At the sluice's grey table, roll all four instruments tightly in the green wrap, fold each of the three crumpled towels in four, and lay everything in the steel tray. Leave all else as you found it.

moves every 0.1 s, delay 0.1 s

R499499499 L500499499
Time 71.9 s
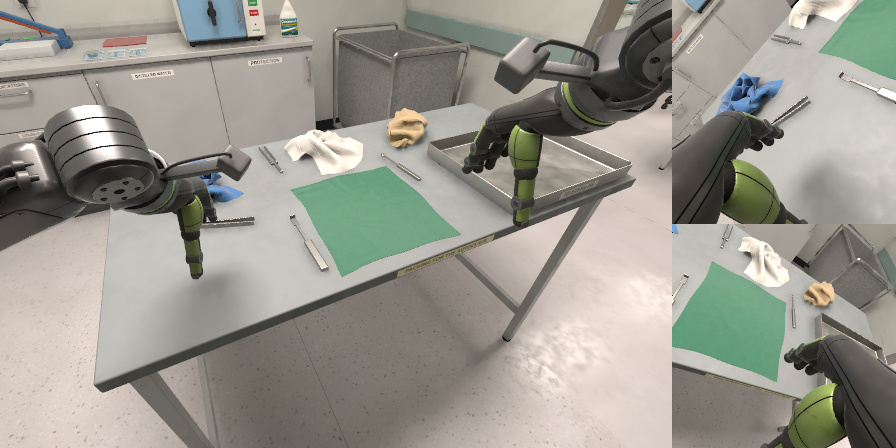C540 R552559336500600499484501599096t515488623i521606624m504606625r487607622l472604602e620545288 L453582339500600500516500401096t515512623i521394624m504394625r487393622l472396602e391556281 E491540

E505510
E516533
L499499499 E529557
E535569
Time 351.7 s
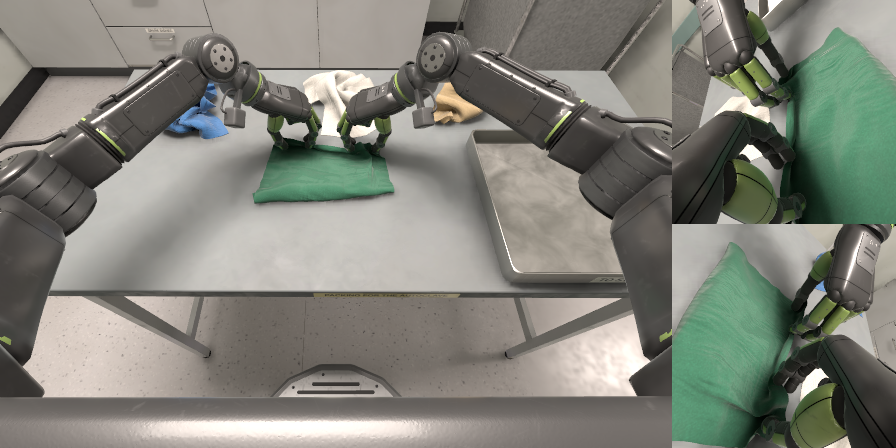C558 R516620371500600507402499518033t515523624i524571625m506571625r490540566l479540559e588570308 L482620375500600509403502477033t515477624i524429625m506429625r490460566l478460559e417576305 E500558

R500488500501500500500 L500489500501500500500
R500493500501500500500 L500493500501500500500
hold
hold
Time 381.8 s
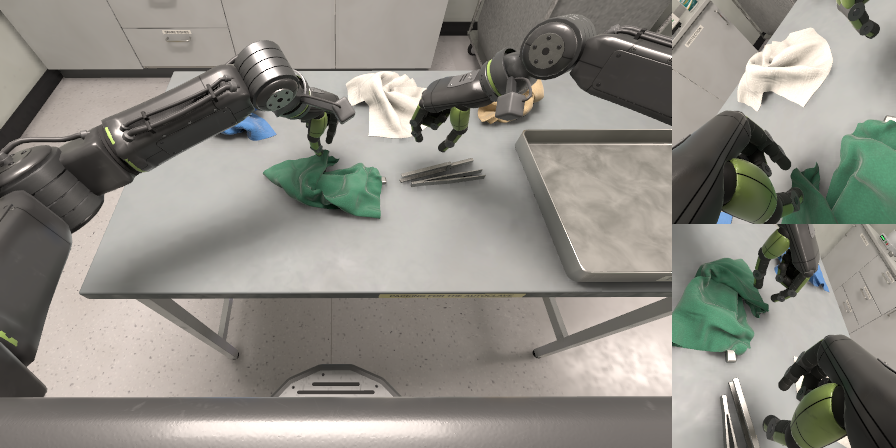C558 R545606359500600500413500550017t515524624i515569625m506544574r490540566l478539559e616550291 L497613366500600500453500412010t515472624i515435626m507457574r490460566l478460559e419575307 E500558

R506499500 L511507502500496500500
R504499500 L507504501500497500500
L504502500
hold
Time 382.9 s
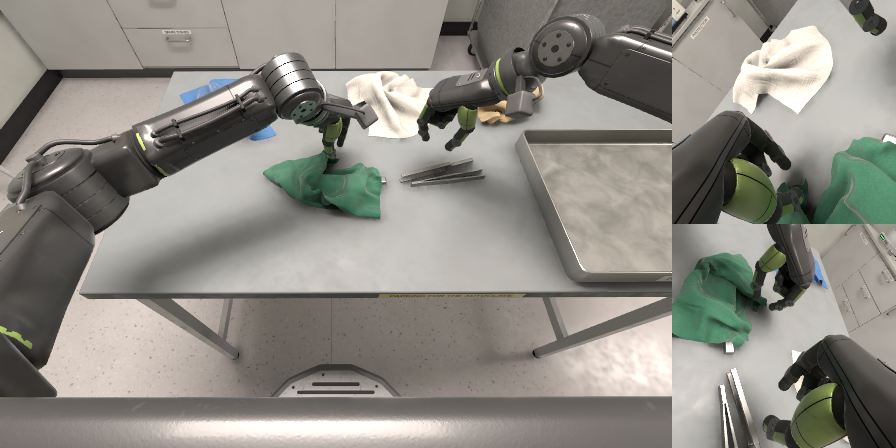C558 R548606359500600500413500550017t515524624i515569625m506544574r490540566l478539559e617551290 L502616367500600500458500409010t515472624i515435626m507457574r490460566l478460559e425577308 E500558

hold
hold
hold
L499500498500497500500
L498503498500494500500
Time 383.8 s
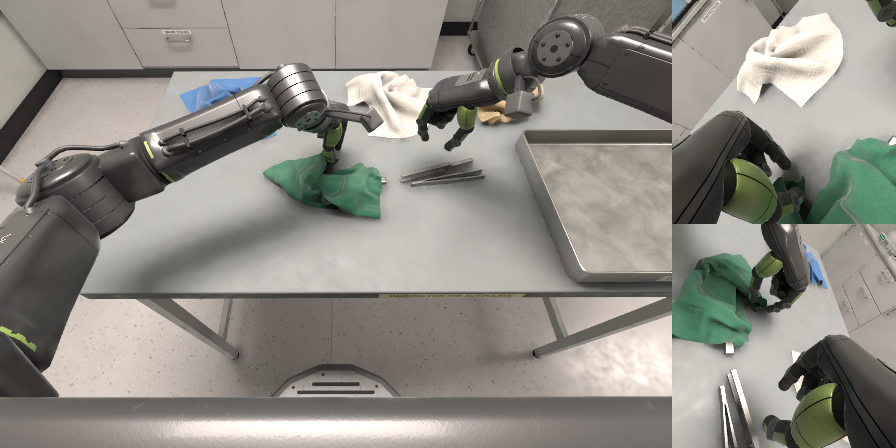C558 R548606359500600500413500550017t515524624i515569625m506544574r490540566l478539559e617551290 L501620367500600500469500405010t515472624i515435626m507457574r490460566l478460559e426580308 E500558

L498509499
L498505499
L498502499
Li500499500
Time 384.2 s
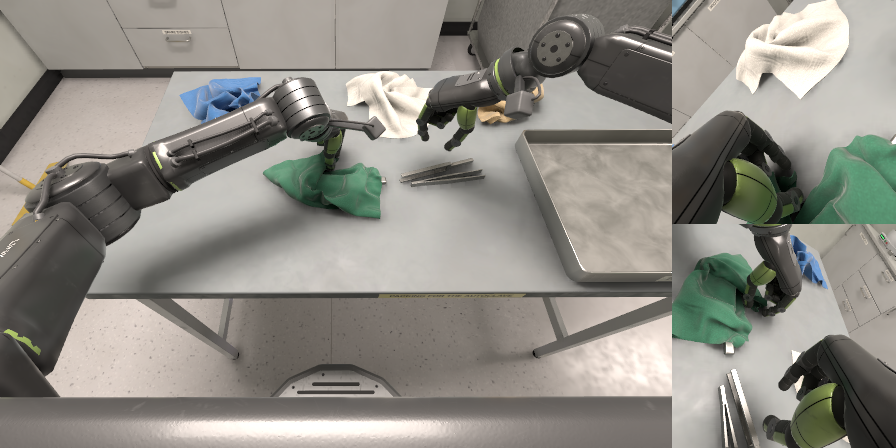C558 R548606359500600500413500550017t515524624i515569625m506544574r490540566l478539559e617551290 L501624367500600500473500404010t515472624i515436625m507457574r490460566l478460559e427582307 E500558

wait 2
L499501499t500495500i500504500
hold
Lt500495500i500505500
Lt500495500i500506500
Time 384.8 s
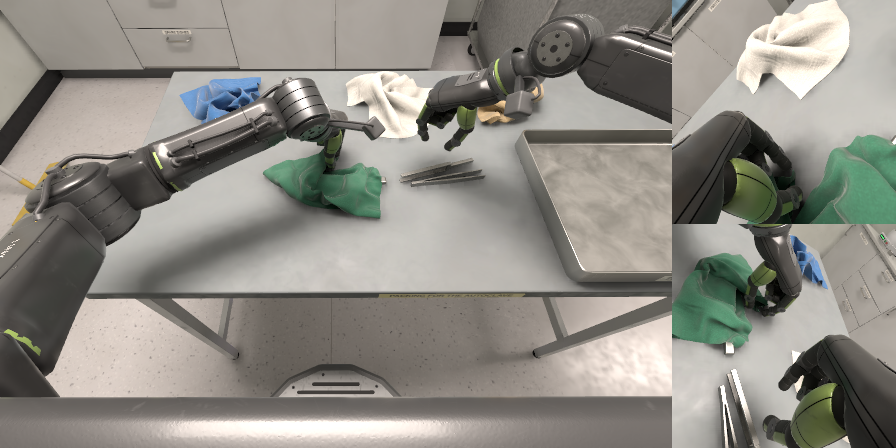C558 R548606359500600500413500550017t515524624i515569625m506544574r490540566l478539559e616551290 L501624367500600500473500404006t515468624i515437626m507457574r490460566l478460559e427582307 E500558

Lt500495500i501506500m500500501
Lt500495500i501507500
Lt500495500i501507500
Lt500495500i501507499
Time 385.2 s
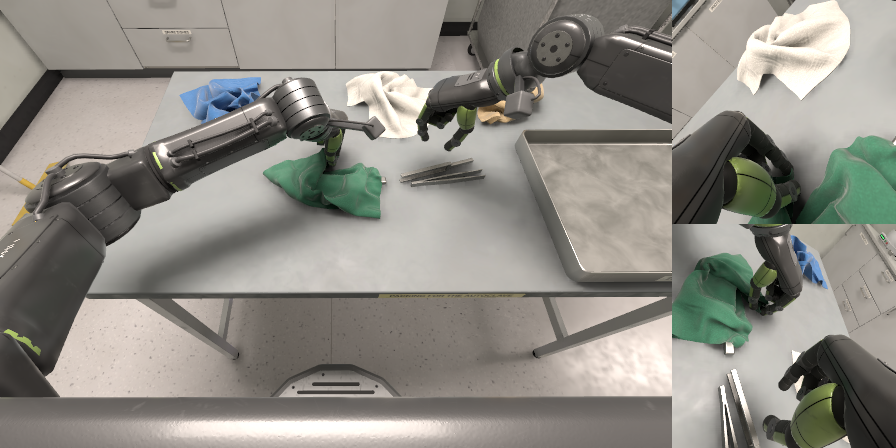C558 R548606359500600500413500550017t515524624i515569625m506544574r490540566l478539559e616551290 L501624367500600500473500404000t515463625i516442626m507457574r490460566l478460559e427582307 E500558

Lt500495500i501508498
Lt500494500i501508498
hold
Lt501492497i502510497m500500499
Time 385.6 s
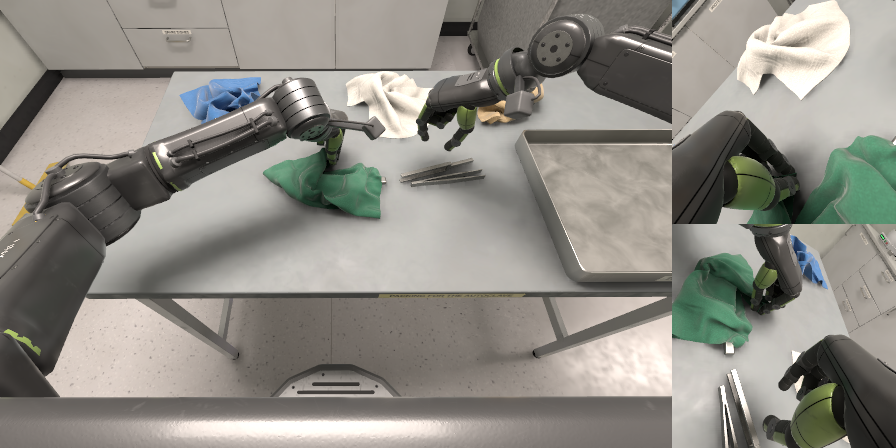C558 R548606359500600500413500550017t515524624i515569625m506544574r490540566l478539559e616551290 L501624367500600500473500404000t515459625i516445626m507457575r490460566l478460559e427582307 E500558

Lt502482492i504522492m500500497r500499498l501500498
R498499499 Lt503472486i506531485r500500497
Lt503469485i506532484m500500497l501500497
Lm500500497r500500497
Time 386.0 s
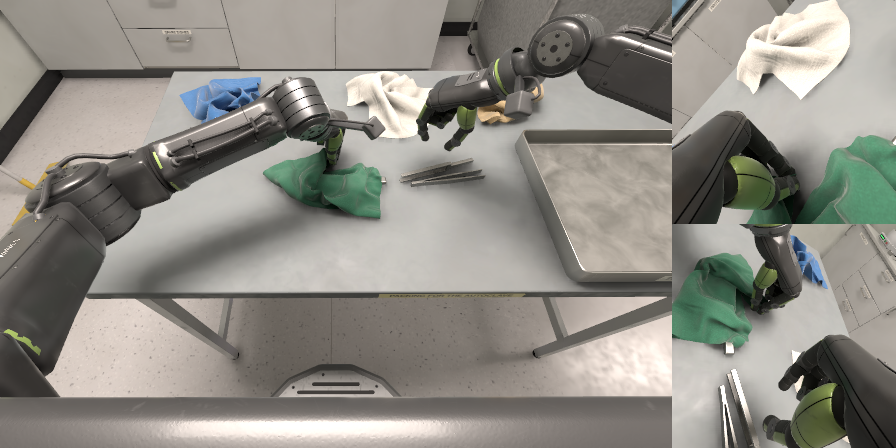C558 R548606359500600500413500550017t515524624i515569625m506544574r490540566l478539559e616551290 L501624367500600500473500404000t515460625i516447626m507457572r490460564l479460558e427582307 E500558

Lm500500497r500500497l500500498
Lm500500497l500500498
Lm500500497r500500497l500500498
Lm500500497l500499498
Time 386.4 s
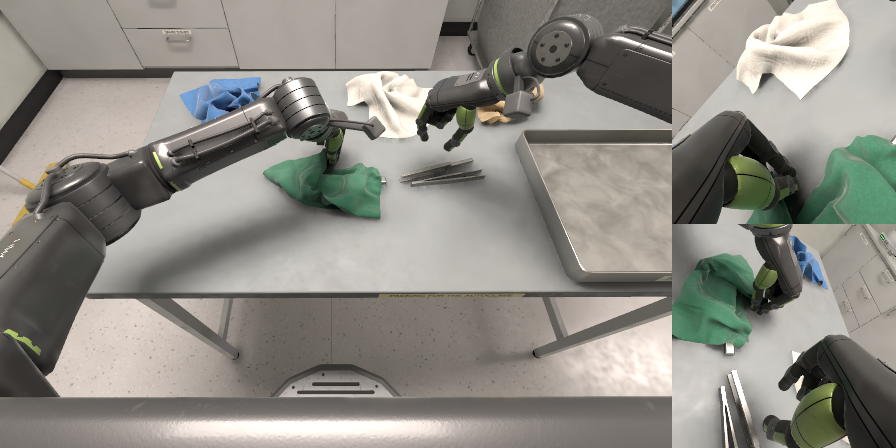C558 R548606359500600500413500550017t515524624i515569625m506544574r490540566l478539559e616551290 L501624367500600500473500404000t514459625i517448626m507457569r491460561l479460555e427582307 E500558

Lm500500497r500499497l500499498
Lm500500497l500499498
Ll500499498
L498500499m500499498r499499499
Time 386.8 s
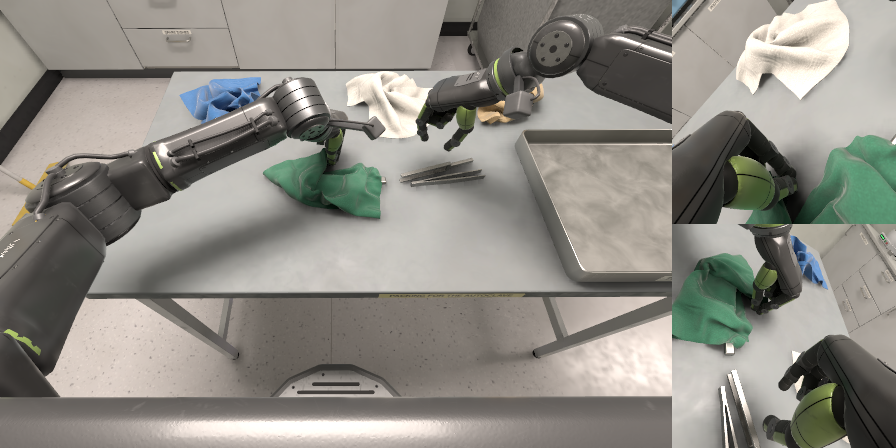C558 R548606359500600500413500550017t515524624i515569625m506544574r490540566l478539559e616551290 L501624367500600500473500404000t513459625i517448626m507457565r491459558l479459552e427582307 E500558

L498499500l500499499
L497496502m500499499r499499499
L496492503r500499499
L496488504
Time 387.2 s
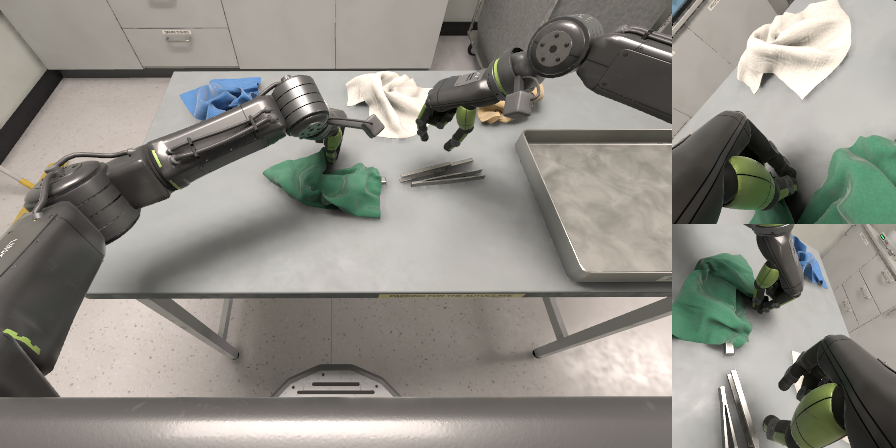C558 R548606359500600500413500550017t515524624i515569625m506544574r490540566l478539559e616551290 L501623368500600500473500404000t513459625i517448626m507456563r490458556l478458551e427582307 E500558

L495486505500501500500r500499499
L493485505500504500500
L490485503501506500500
L487485501501509499500
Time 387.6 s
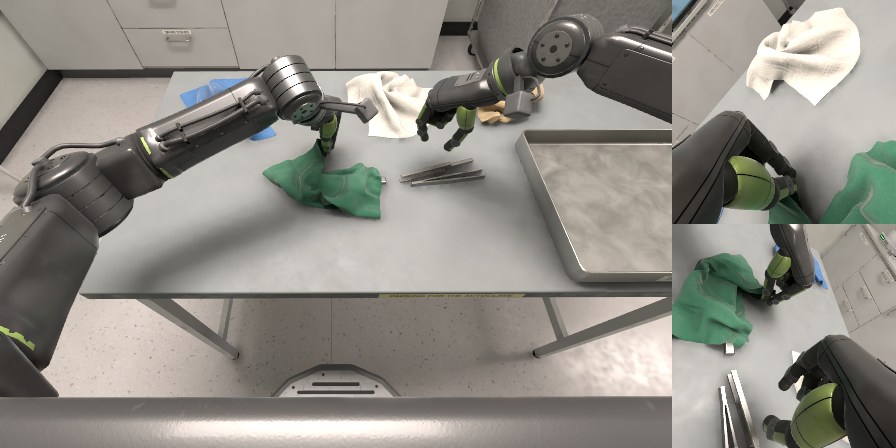C558 R548606359500600500413500550017t515524624i515569625m506544574r490540566l478539559e616551290 L498617370499600500469500405000t513459625i517448626m507455563r490457556l478458551e425579308 E500558

L485485500500511499500
L484485499500512500500e483488498
L483485498500513500500
L483487497500514500500
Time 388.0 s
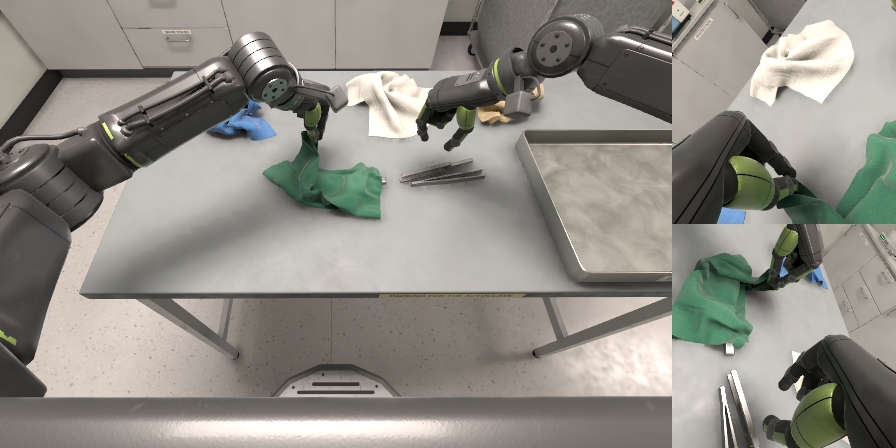C558 R548606359500600500413500550017t515524624i515569625m506544574r490540566l478539559e617551290 L493612371500600500456500410000t513459625i517448626m507455563r490457556l478458551e419575307 E500558

L482489495500514500500
L481492493500513500500
L481494492500513499500
L481496491500513500500
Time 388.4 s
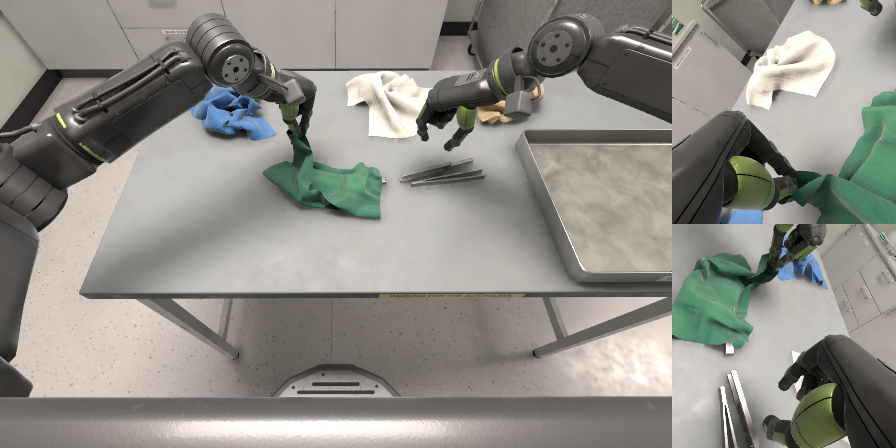C558 R548606359500600500413500550017t515524624i515569625m506544574r490540566l478539559e617551290 L484607368500600500437500423000t513459625i517449626m507455563r490457556l478458551e411572304 E500558

L480497491500513500500
L480498490500513500500
L481499490500512500500
L482498491500512500500
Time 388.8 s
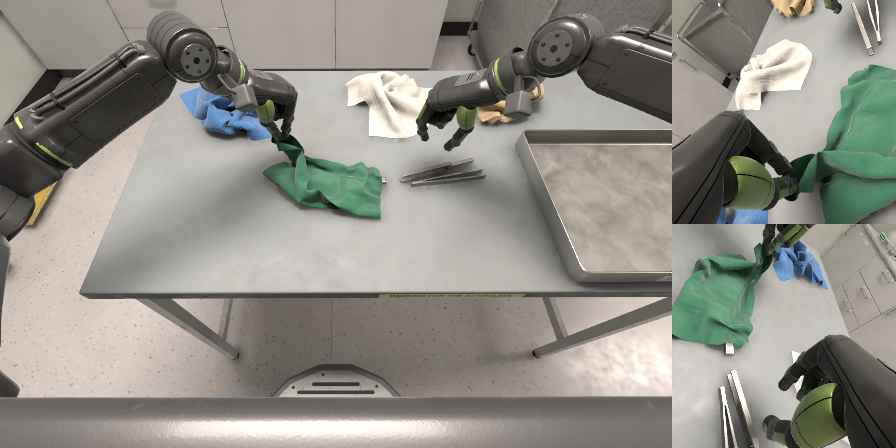C558 R548606359500600500413500550017t515524624i515569625m506544574r490540566l478539559e617551290 L476607365500600501423500437000t513459625i517449626m507455563r490457556l478458551e404571300 E500558

L484498492500511500500
L487498493499508500500
L492499495499505500500
L495499497500503500500
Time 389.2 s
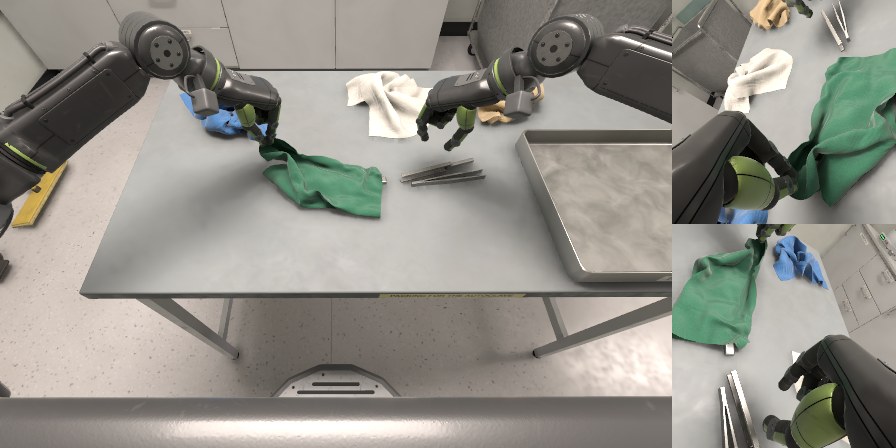C558 R548606359500600500413500550017t515524624i515569625m506544574r490540566l478539559e617551290 L470606362500600500414500448000t513459625i517449626m507455563r490457556l478458551e399571296 E500558

hold
hold
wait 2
R496500499
R491501499500501500500
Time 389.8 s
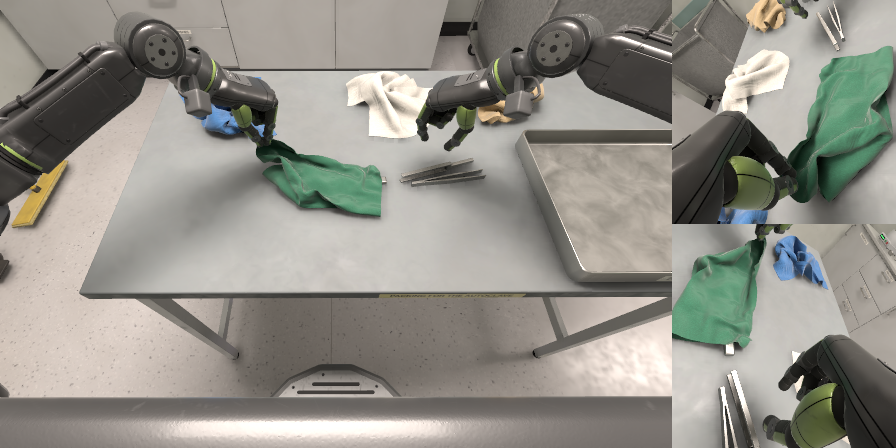C558 R548606359500600500413500550017t515524624i515569625m506544574r490540566l478539559e617551290 L469606361500600500414500450000t513459625i517449626m507455563r490457556l478458551e399571296 E500558

R482503499500502500500
R475504500500503500500
R469506500500503500500e484497516
R467507500500503500500
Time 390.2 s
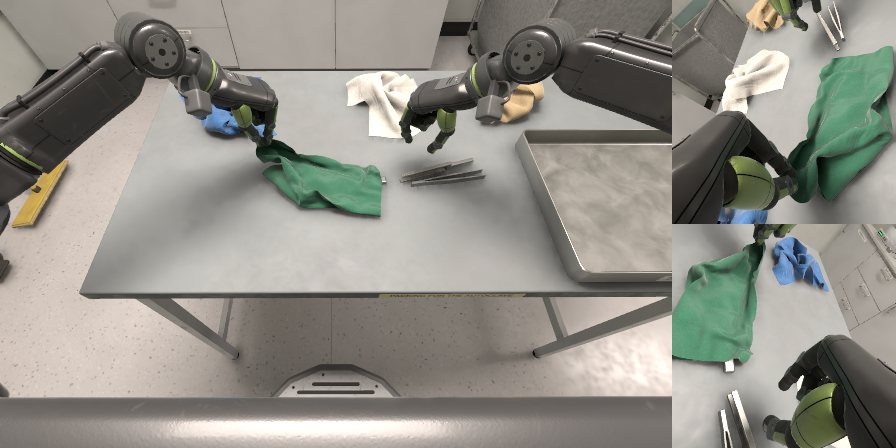C558 R539608359500600500415500552017t515524624i515569625m506544574r490540566l478539559e614551294 L469606361500600500414500450000t513459625i517449626m507455563r490457556l478458551e399571296 E500558

R468506500501503500500
R472506500500503500500 L500499499
R480504499500503500500
R488502499
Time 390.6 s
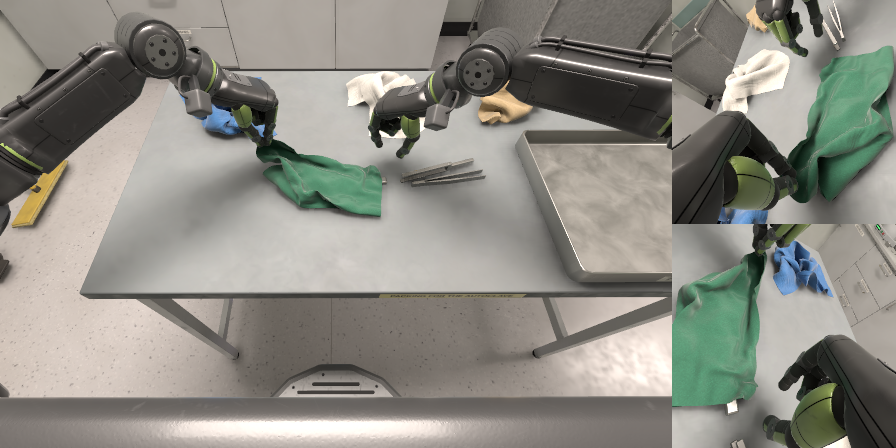C558 R526612360500600499417500556017t515524624i515569625m506544574r490540566l478539559e606550300 L469606361500600500414500450000t513459625i517449626m507455563r490457556l478458551e399571296 E500558

R495499499
R499499499
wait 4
R501499499
hold
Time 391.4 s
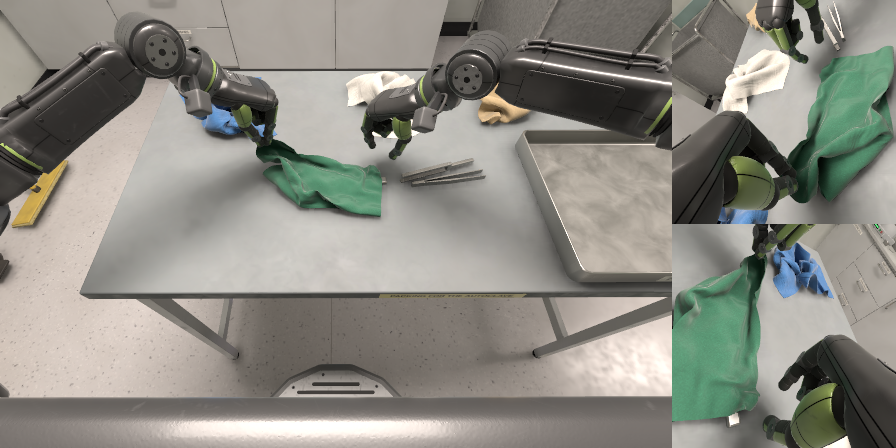C558 R524612360500600500418500557017t515524624i515569625m506544574r490540566l478539559e604551301 L469606361500600500414500450000t513459625i517449626m507455563r490457556l478458551e399571296 E500558

R501498499
hold
hold
R500500499500498500500
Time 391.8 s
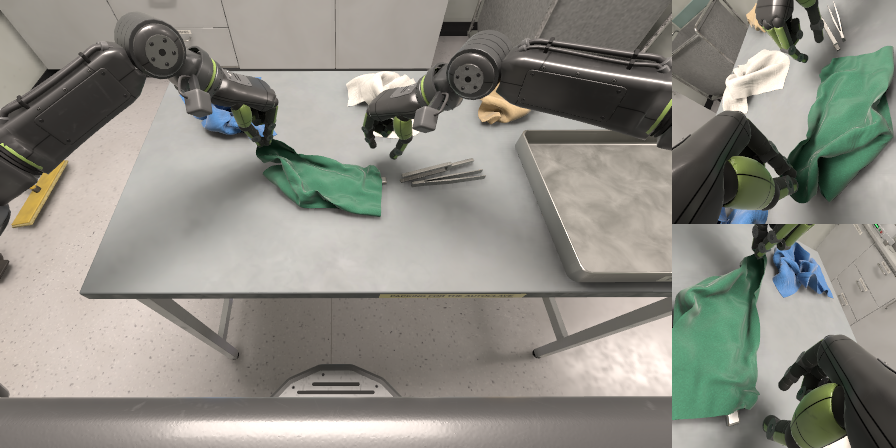C558 R524612360500600500418500557017t515524624i515569625m506544574r490540566l478539559e605551301 L469606361500600500414500450000t513459625i517449626m507455563r490457556l478458551e399571296 E500558

R499501499500496500500
R498502499500493500500
R498503499500490500500
R497505498500487500500
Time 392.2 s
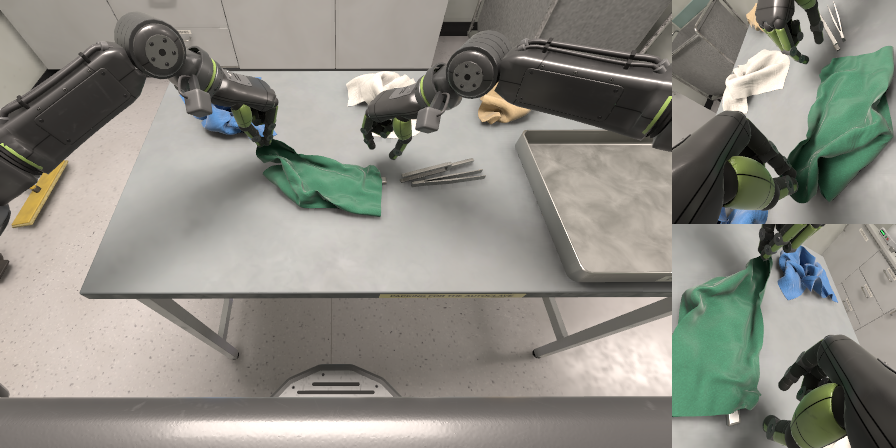C558 R524613360500600500415500552017t515524624i515569625m506544574r490540566l478539559e604552302 L469606361500600500414500450000t513459625i517449626m507455563r490457556l478458551e399571296 E500558

R497506498501486500500
R497506498501485500500e492507505
R497506498500486500500
R497507498500488500500
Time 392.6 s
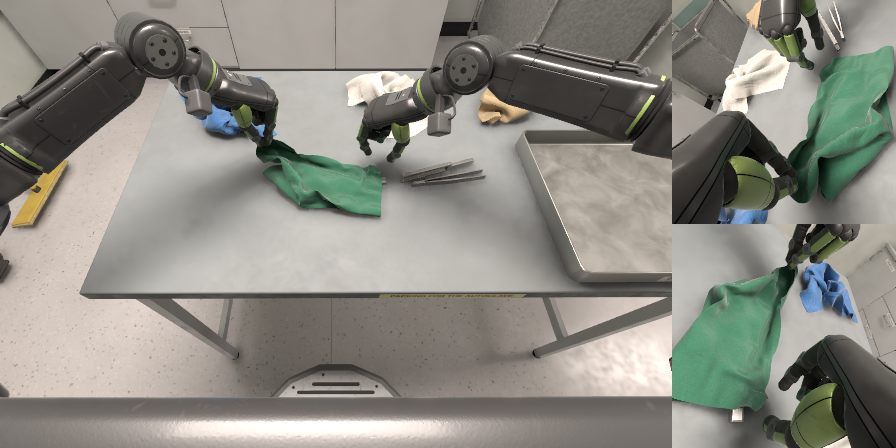C558 R523615359500600500406500533017t515524624i515569625m506544574r490540566l478539559e602555303 L469606361500600500414500450000t513459625i517449626m507455563r490457556l478458551e399571296 E500558

R498508498500490500500
R499509499500493500500
R499510499500496500500
R500510499
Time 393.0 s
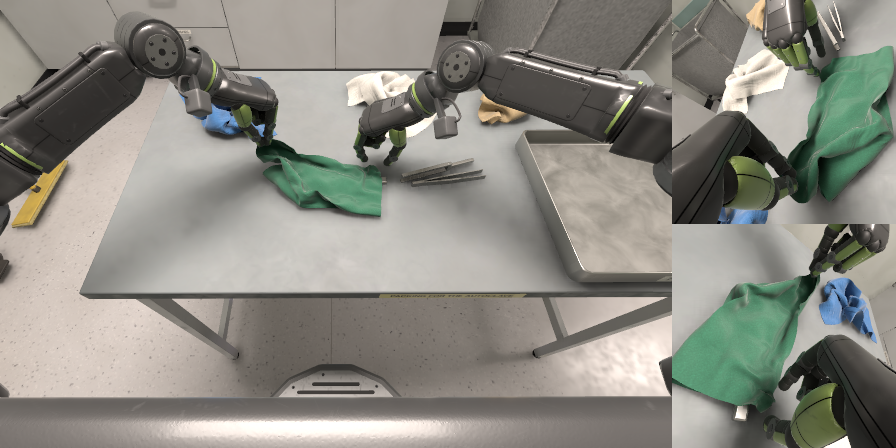C558 R522619359500600500402500518017t515524624i515569625m506544574r490540566l478539559e599559305 L469606361500600500414500450000t513459625i517449626m507455563r490457556l478458551e399571296 E500558

R500508499
R500505499
R500503499
hold
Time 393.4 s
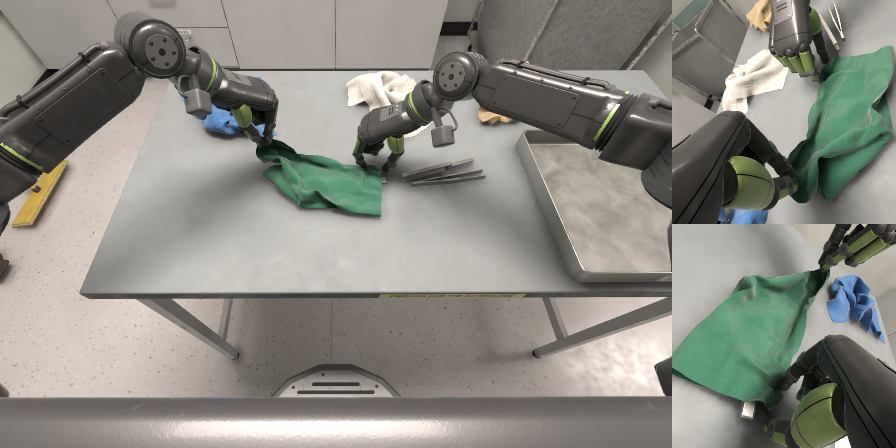C558 R521623359500600500401500517017t515524624i515569625m506544574r490540566l478539559e598561305 L469606361500600500414500450000t513459625i517449626m507455563r490457556l478458551e399571296 E500558

hold
hold
Rt500505500i500496500
hold
Rt500505500i500496500
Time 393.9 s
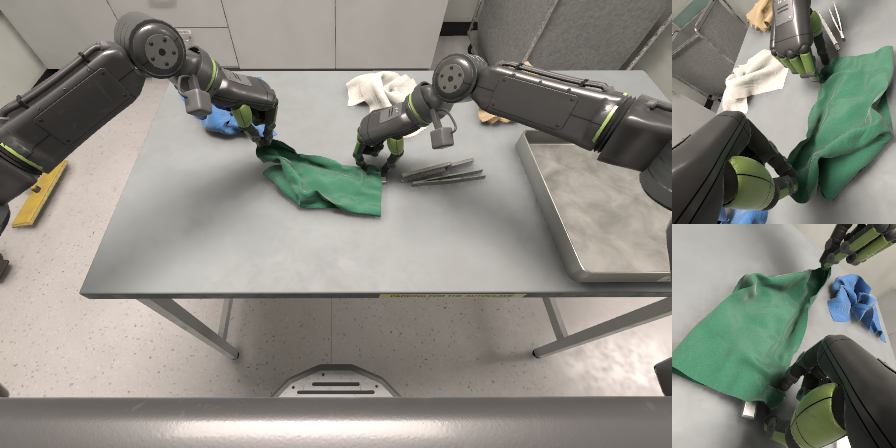C558 R521624359500600500401500517014t515527624i515567625m506544574r490540566l478539559e598562305 L469606361500600500414500450000t513459625i517449626m507455563r490457556l478458551e399571296 E500558

Rt500504500i500496500
Rt500504500i500496500
R500499499i500496500
Rt500504500i501496500
